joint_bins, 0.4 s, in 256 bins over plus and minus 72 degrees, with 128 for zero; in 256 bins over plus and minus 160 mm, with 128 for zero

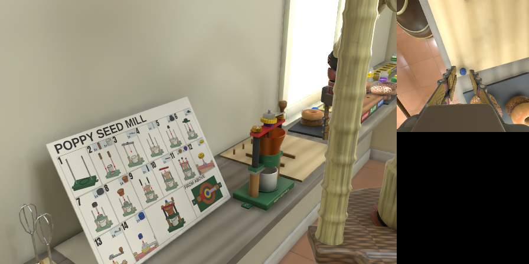R joints 2 33 28 72 0 46 -132, 702 -17 50, 0 0 -100, 76 65 0, 35. Torso joints 249. Base. Camera -595 388 564, 93 5 -36, 6 -100 -1

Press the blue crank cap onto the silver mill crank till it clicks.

128 130 129 128 128 125 129 19 128 128 128 128
